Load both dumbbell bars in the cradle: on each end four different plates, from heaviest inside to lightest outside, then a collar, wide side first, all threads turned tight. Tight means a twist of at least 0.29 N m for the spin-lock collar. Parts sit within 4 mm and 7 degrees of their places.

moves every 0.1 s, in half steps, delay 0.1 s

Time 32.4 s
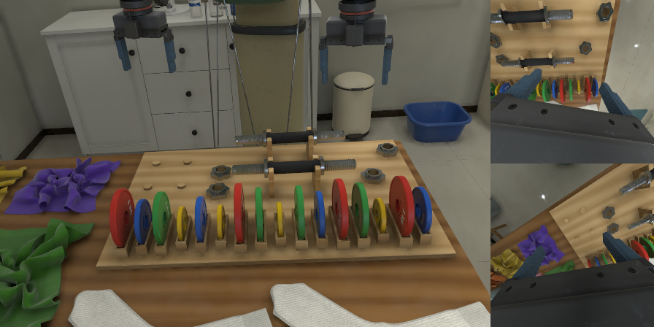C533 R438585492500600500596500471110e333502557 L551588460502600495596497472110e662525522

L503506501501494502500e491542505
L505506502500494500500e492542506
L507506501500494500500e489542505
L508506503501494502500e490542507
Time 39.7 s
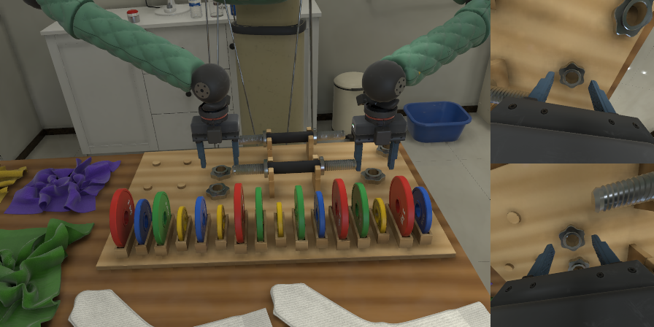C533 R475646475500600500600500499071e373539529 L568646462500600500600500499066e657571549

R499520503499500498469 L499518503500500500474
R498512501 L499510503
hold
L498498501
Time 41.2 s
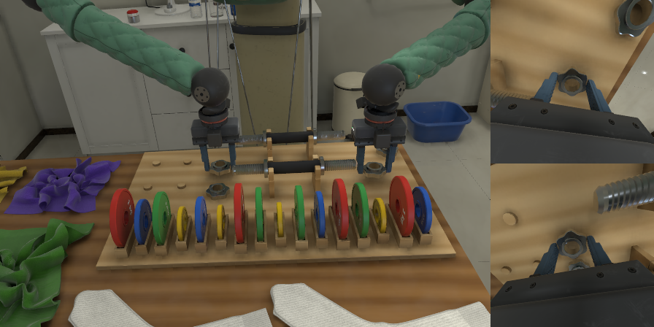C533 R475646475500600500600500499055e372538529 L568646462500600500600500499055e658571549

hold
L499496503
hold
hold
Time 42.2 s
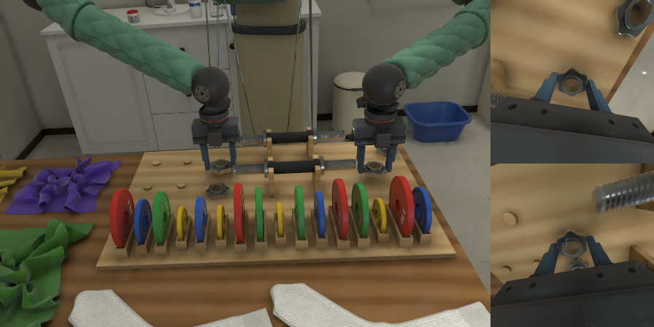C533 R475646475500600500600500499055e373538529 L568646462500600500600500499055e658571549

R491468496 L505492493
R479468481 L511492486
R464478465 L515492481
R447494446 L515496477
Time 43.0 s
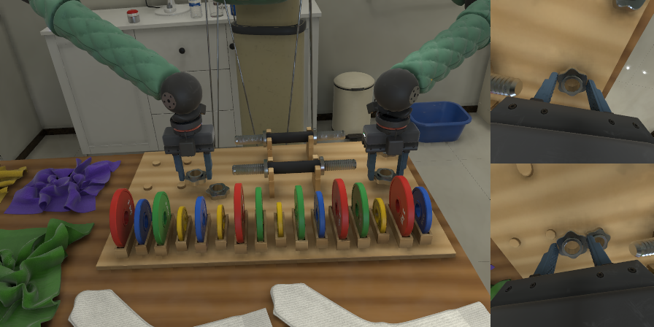C533 R457643456501600500600499499055e369535530 L573647454500600500600500499055e657571547

R466528468 L500510500
R484528486 L499508503
R494522496500500500513 L499506503500502500513
R499510503 L499502503
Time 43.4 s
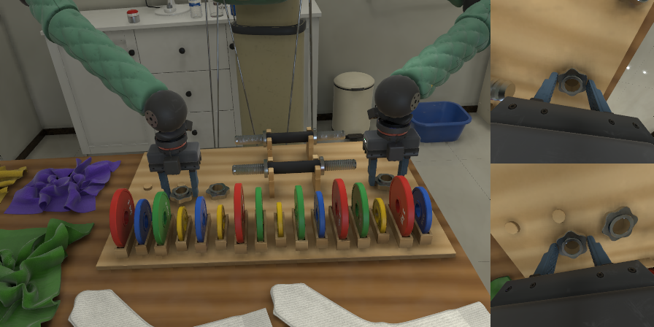C533 R453649451500600500600500499055e370537531 L573650454500600500600500499055e656572547

R499502503 L499500503
hold
hold
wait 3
R499482503 L499478503
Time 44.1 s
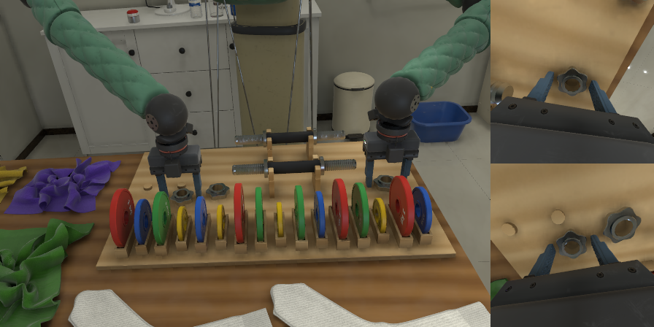C533 R453650451500600500600500499068e371538531 L573651454500600500600500498068e656572547

R499462503 L499458503
R498436501 L499430503
R499416503 L498410501500500500497
R498404501 L492406493
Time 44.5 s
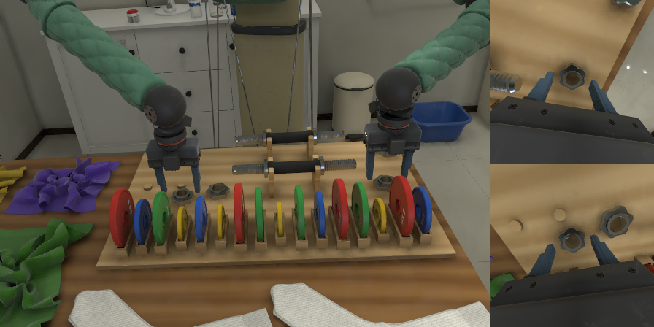C533 R453641451500600500600500499068e367532531 L573641454500600500600500498068e659567546

R495404498500500500494e493450490 L479418481500498500491
R485420483 L459440460
R473444465500500500483 L442460440500500500491
R458468445 L431474427
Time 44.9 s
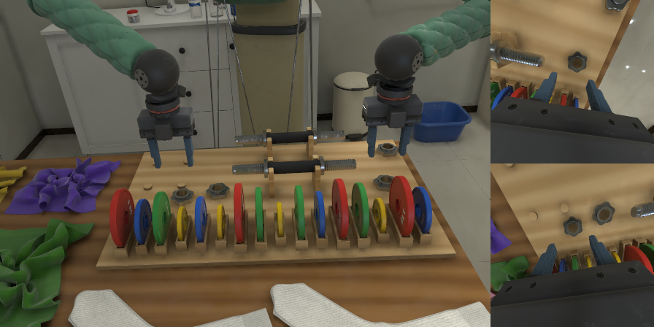C533 R452625450500600500600500499062e365524530 L569627450500600500600500499056e656567541

R445478427500500500488 L426476421500500500490
R439486421 L428476422
R437484422500500500490 L427476423498500501491
R441484425 L428476425
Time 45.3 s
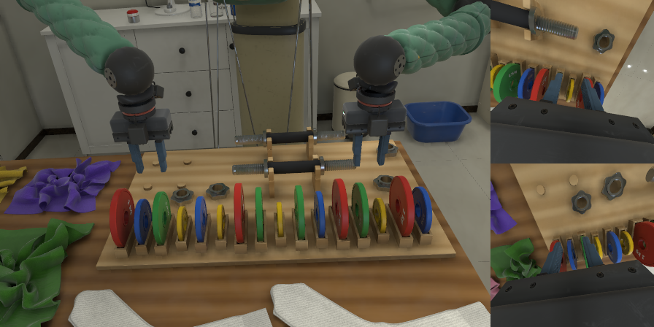C533 R442621435500600500600500499039e366522529 L554622433500600501600500499037e640574527

R447486433498500501496 L436478432499500498497
R459488447 L450480447499500498500
R471492465 L465486466
R486494485 L484492486
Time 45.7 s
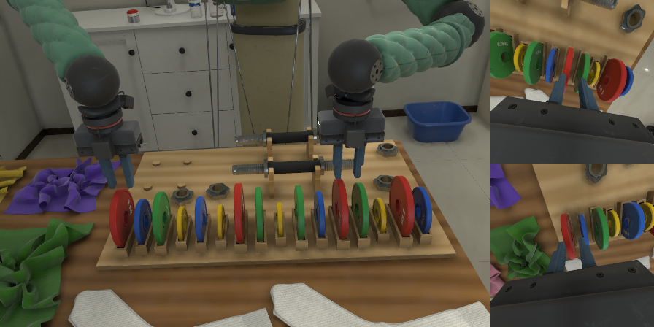C533 R430618419500600500600500499025e371522525 L540618418500600501600500499025e622576513

L495494498
hold
hold
R496510502 L499510503
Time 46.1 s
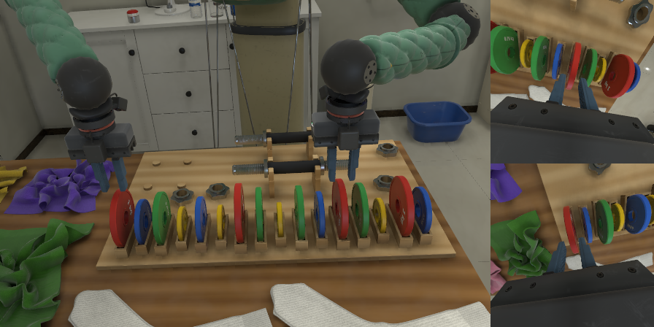C533 R429618418500600500600500499025e371522525 L538618417500600500600500498025e621576513

R496524502 L498524501
R499538503 L499538503
R501544502 L499544503
R500538504 L499538503
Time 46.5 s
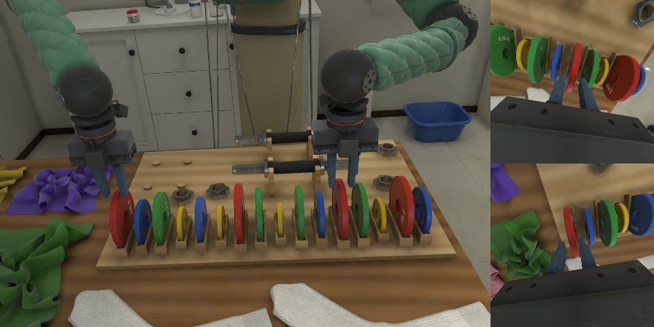C533 R429624418500600500600500499025e373526525 L539624416500600500600500498025e620579514

R497524504500500500475 L499524503498500501475
R497512504 L499510503
L499502503
R499498503 L499498503
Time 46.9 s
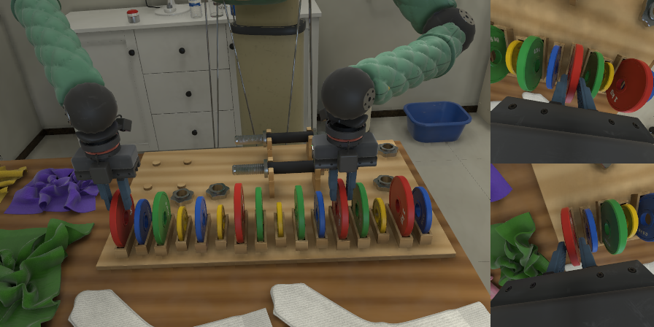C533 R429630418500600500600500499024e375528525 L539630416500600500600500498012e620580515

hold
R499498503
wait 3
R499480503 L499480503e488492486
R499462503 L499462503e491486482
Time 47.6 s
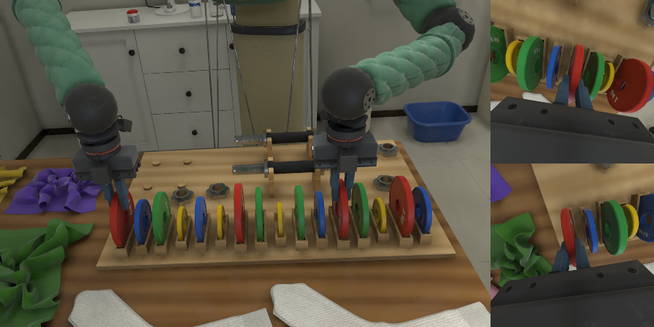C533 R429630418500600500600500499012e375528525 L539630416500600500600500498012e619580515

R498436501 L499436503e491482478
R498426505 L500426504e491482478
R498436505 L500438504
L499466503
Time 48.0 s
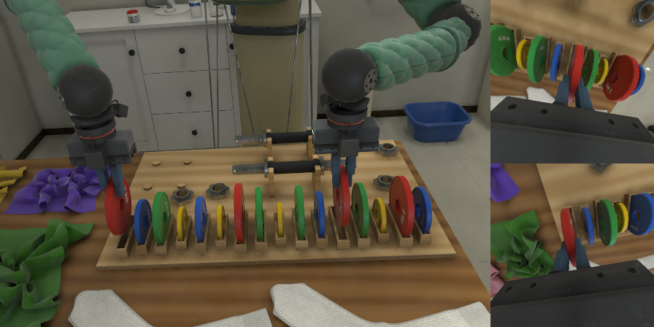C533 R429619418500600500600500499012e371522526 L539619416500600500600500498012e622576513

hold
hold
hold
hold
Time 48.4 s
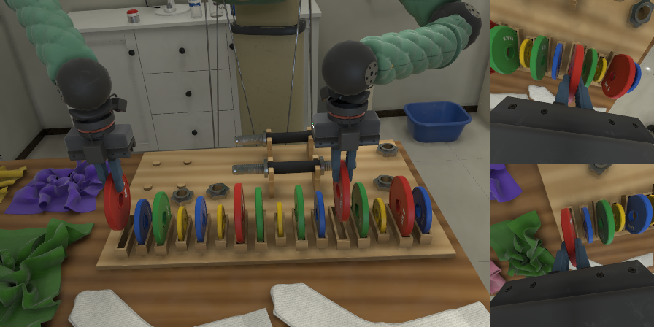C533 R429619418500600501600500499012e371522526 L539619416500600500600500498012e621576513

hold
R498486505
hold
hold
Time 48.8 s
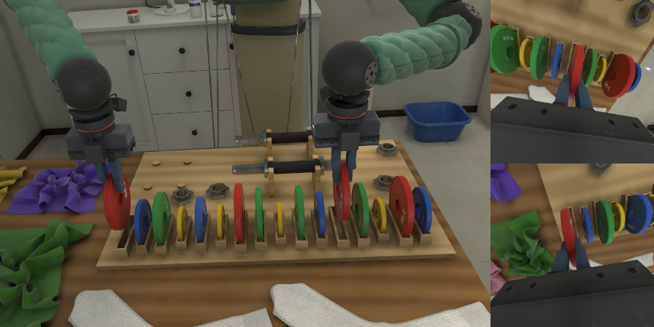C533 R429618418500600500600500499012e371522526 L539618416500600500600500498012e622576513

hold
R499492521 L503482519
R501490545 L509470536
R504490577 L519454562
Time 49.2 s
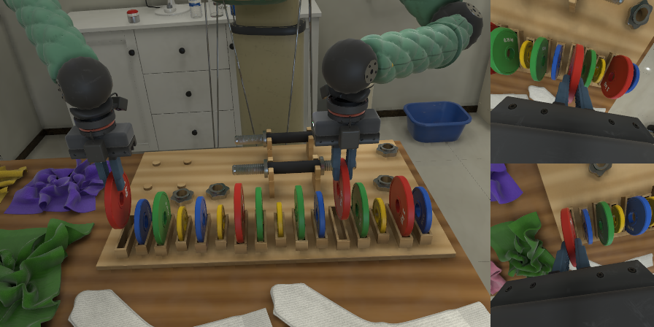C533 R429618422500600500600500499012e368521528 L540617419500600500600500498012e624576515

R512490597 L522442581
R526494608 L528438594
R546498607e478502518 L530438597
R566502597e497506504 L533450600
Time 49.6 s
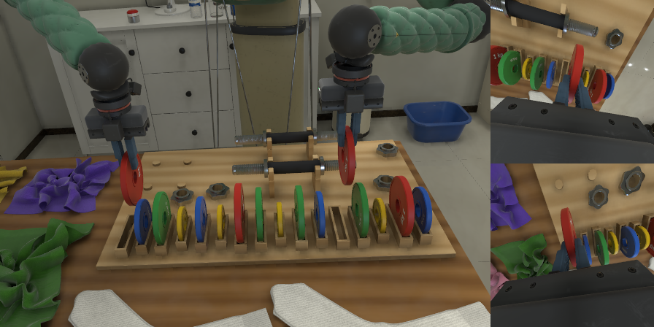C533 R434618443500600500600500499012e357519535 L545606437500600499600500498012e637572523

R579504588e511514495 L538464600
R585504582e520518487 L541488602
R584504580e524518485 L541508602
R585502582e526518484 L543526601
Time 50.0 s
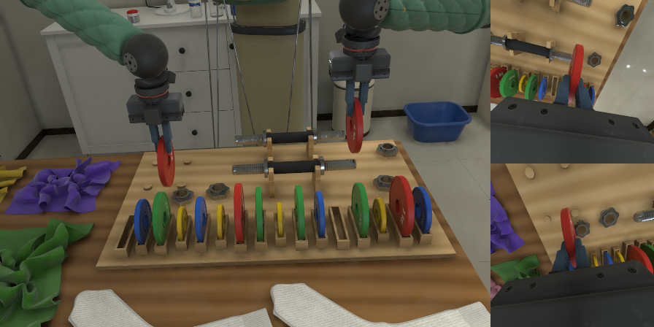C533 R451621460500600500600500499012e358521534 L554604458499600499600501498012e652567536

R583502583e531522482 L541538598
R585502582e535524480 L535550594
R583504583e538524478 L525558593
R573510581e536526482 L511564582502500499500
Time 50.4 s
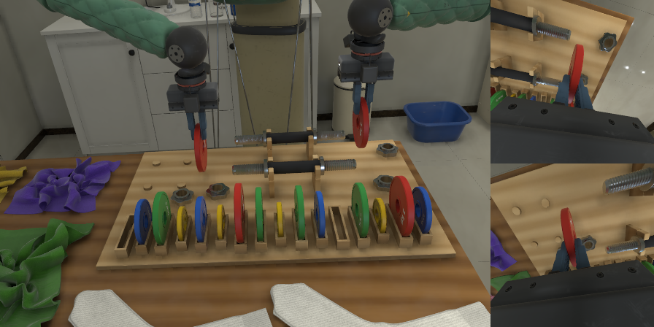C533 R467622474500600500600500499012e362524532 L561613475500600499600500498012e663562547

R559518580e531528486 L498564571
R538520566e522524491 L492550554
R522516547e515522494 L489532539e494518510
R517504525e517516494 L483510520e487520496
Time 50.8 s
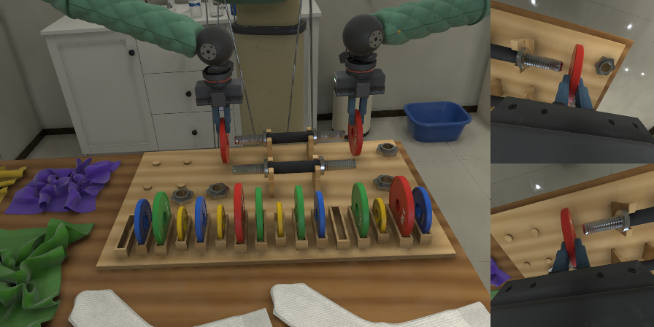C533 R478628489500600500600500499012e367528530 L561627488500600500600500498012e667562556

R523496510e525510487 L473498509e478526489
R526492502e529506483 L472490503e474530484
R527490500e528506484 L474488502e475530486
R516490501e520504490 L481490503e481522489
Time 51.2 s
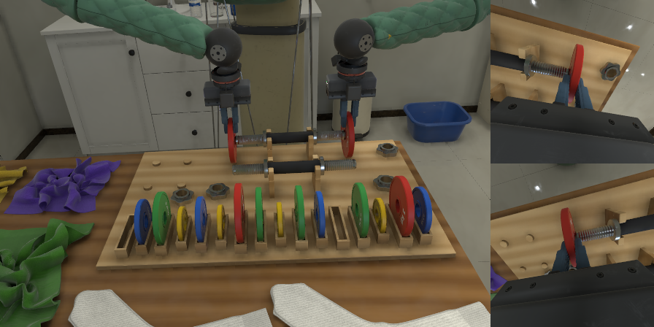C533 R484629491500600500600500499012e371531528 L556629489500600500600500498012e663567555

Re511502495 Le489510492
hold
hold
hold
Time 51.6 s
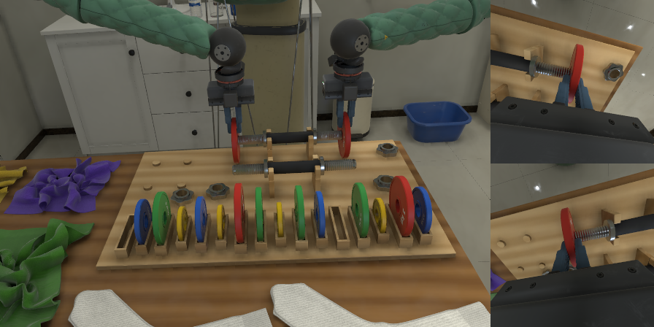C533 R485629491500600500600500499012e372531528 L554629489500600500600500498012e663568555

R513490503 L488492502
R528492501 L472492503
R544492502 L454492503
R551492503 L447490502
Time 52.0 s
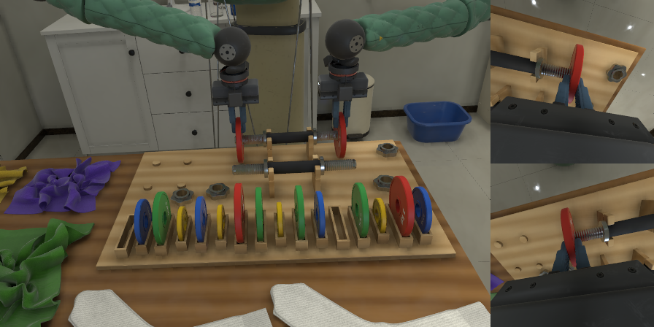C533 R490629490500600500600500499012e376532525 L550629489500600500600500499012e659572553

R551490503 L445490503
R540490504 L454490503
R529490503 L468492503
R520498503499500498510 L477496503500500500510
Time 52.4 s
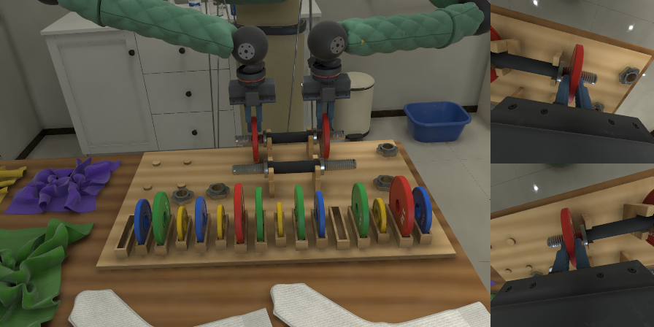C533 R499629490500600500600500499012e383534522 L540629490500600500600500498012e651580550

R511498503499500498506 L487496505500500500506
R505496504 L493496504
hold
hold
